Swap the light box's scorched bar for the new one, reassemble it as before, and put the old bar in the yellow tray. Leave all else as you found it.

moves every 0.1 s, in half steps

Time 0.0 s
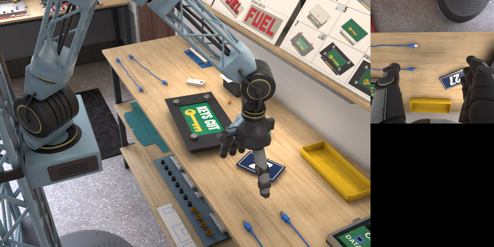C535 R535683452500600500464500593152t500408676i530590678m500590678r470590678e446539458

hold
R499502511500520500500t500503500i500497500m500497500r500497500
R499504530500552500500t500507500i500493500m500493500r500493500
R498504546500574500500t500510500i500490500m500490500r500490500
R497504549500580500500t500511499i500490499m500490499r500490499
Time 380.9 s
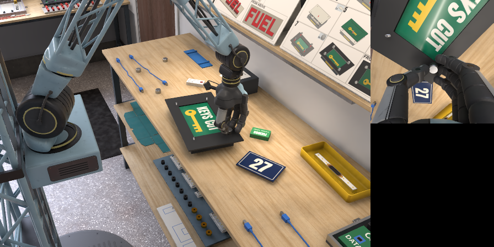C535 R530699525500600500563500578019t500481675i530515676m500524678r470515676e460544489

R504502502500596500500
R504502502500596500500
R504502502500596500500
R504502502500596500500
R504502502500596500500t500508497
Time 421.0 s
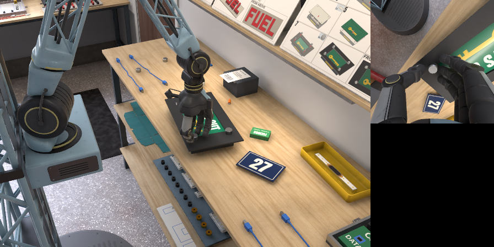C535 R499699516500600500539500592032t500472676i530526678m500527678r470526678e440534489

R501500498500406500500
R503500499500404500500
R503498499500404500500
R503498499500404500500
R502500501500404500500
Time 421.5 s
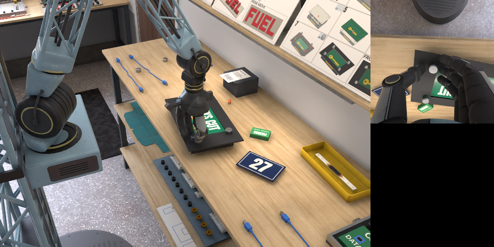C535 R500699516500600500459500591032t500472676i530526678m500527678r470526678e443535482

R502502501500404500500
R500500500500406500500
R500500500500404500500t500504500i500497500m500496500r500496500
R501500503500402500500t500505500i500496500m500495500
R501500503500420500500m500495500r500495500
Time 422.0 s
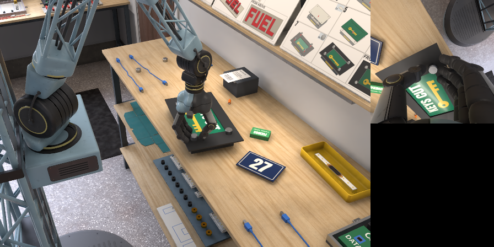C535 R500699516500600500401500514027t500474676i530524678m500525678r470523678e446537473

R500500500500458500500t500505500i500496500m500500499r500495500
Rt500501500i500501500m500498499r500501500
Rt500503499i500499500m500497499r500500499
Rt500507497i500498499m500494499r500498499
R500500500500520500500t500511496i500495498m500492498r500495498
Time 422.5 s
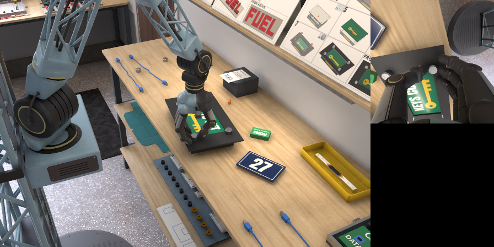C535 R500699516500600500400500495023t500478675i530521678m500524678r470521677e447538470

R500500500500560500500
R498500499500590500500i500496499m500491498r500496499
R498500499500598500500m500490497
R498500499500596500500i500498500r500498500
R498500499500596500500
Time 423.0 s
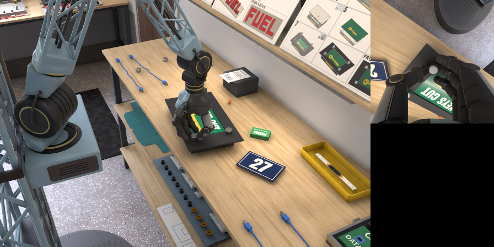C535 R500699516500600500419500558020t500480675i530516676m500524678r470515676e444535479

R498500499500596500500t500509497i500499500m500489497r500499500
R497500501500596500500
R499500502500596500500r500499500
R499500502500594500500
R499500502500594500500
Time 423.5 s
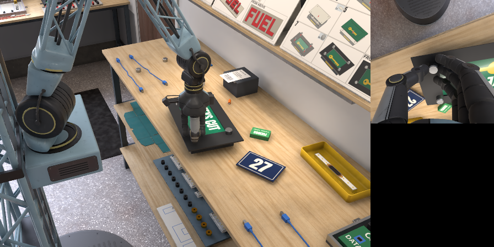C535 R499699516500600500505500600020t500480675i530515676m500524678r470514676e441534487

R499500502500596500500
R501500503500596500500
R501500503500596500500
R501500503500594500500
R502500501500592500500
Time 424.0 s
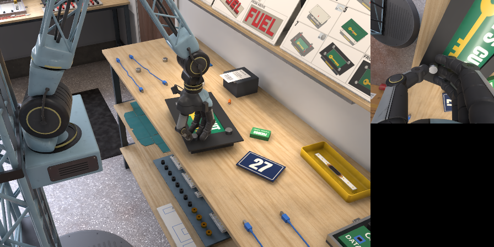C535 R499699516500600500576500565020t500480675i530515676m500524678r470514676e439533494

R502500501500592500500
R502500501500592500500
R504502502500592500500
R504502502500592500500
R504500502500594500500
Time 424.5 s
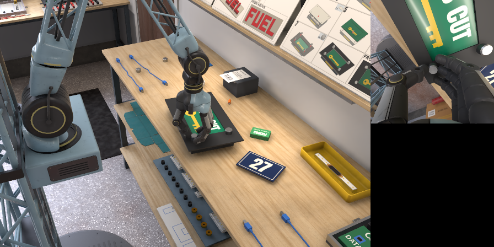C535 R499699517500600500598500483020t500480675i530515676m500523678r470514676e437533500

R503500499500596500500
R503502499498596499500
R503502499498596499500i500499500m500489497
R503500499500596500500
R503500499500596500500
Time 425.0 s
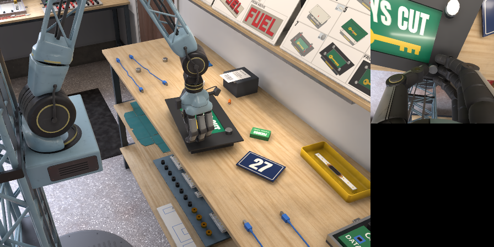C535 R500699517500600500539500408020t500480675i530515676m500523678r470514676e435534507

R503502499500596500500
R503502499500596500500
R501502498500594500500
R501502498498594499500
R501502498498576499500t500505499m500493498
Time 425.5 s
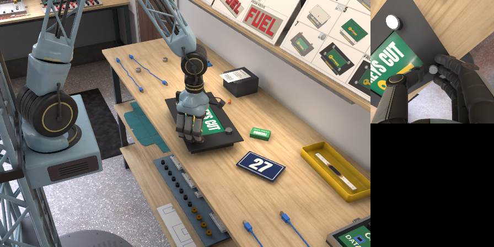C535 R500699517500600500459500409020t500480675i530514676m500524679r470514676e433535515

Rt500501500m500499500
R501500498499496502500t500499500i500501500m500501500r500501500
R500500500499474502500
R498502499500454500500t500499500i500502500m500501500r500502500
R498500499500428500500t500499500i500502500r500502500
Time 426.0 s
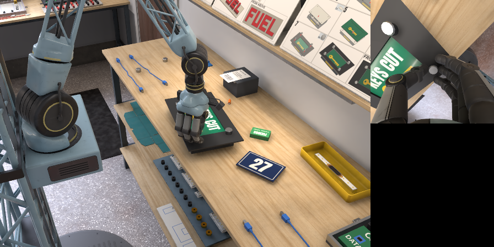C535 R500699517500600499449500414023t500479675i530515676m500526679r470514676e433535515

R498500499500408500500t500495499i500505500m500504499r500505500e508494464
R497500501500404500500t500494500i500508501m500503499r500508501
R498500499500404500500t500493501i500508502m500501500r500508502
R497500501500404500500t500496501i500506502m500499500r500507502
R498500499500404500500m500498500
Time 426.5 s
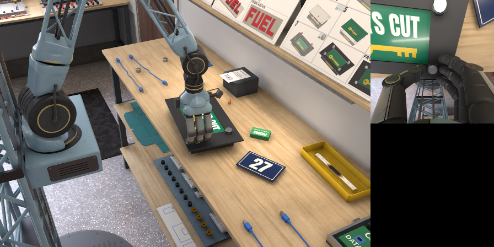C535 R500699517500600499531499405032t500472675i530523677m500528678r470523677e435534507

R498498499500404500500
R500498500502406501500i500501500
R500500500502408501500i500501500
R499500497500408500500
R499500497500408500500
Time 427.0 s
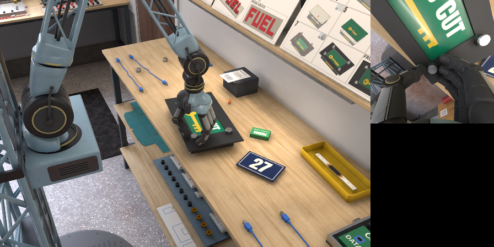C535 R499699517500600500596500474032t500472676i530526678m500527678r470525678e437533500

R498500499500408500500
R501500498500408500500
R499498497500408500500
R499500497500408500500
R501500498500408500500
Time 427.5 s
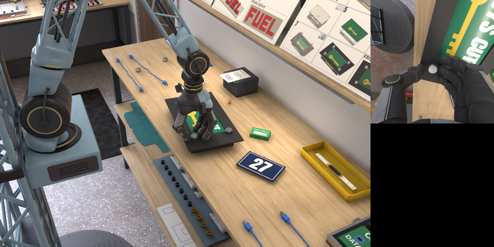C535 R499699516500600500582500558032t500472676i530526678m500527678r470525678e439533494

R501500498500408500500
R501500498500408500500
R501500498500408500500
R503500499500408500500
R502500501500406500500
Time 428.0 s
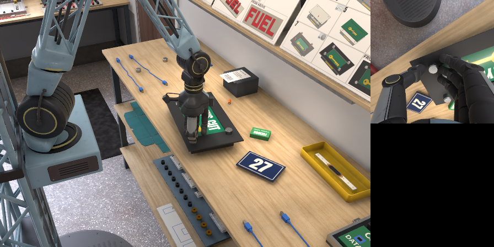C535 R500699516500600500516500599032t500472676i530526678m500527678r470525678e441534487

R500500500500404500500
R501500498500404500500
R503500499500404500500
R502500501500404500500
R502500501500404500500e514508462
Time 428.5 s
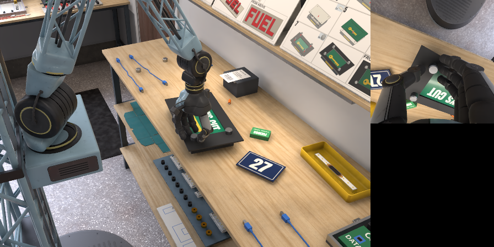C535 R500699516500600500426500567032t500472676i530526678m500526678r470525678e444535479

R502498501500404500500t500503500i500497500m500496500r500497500
R502500501500402500500t500505500i500495500m500495500r500495500
R499500502500412500500m500495500
R500500500500450500500t500505500i500495500m500500499r500495500
Rt500501500i500501500m500498499r500500499
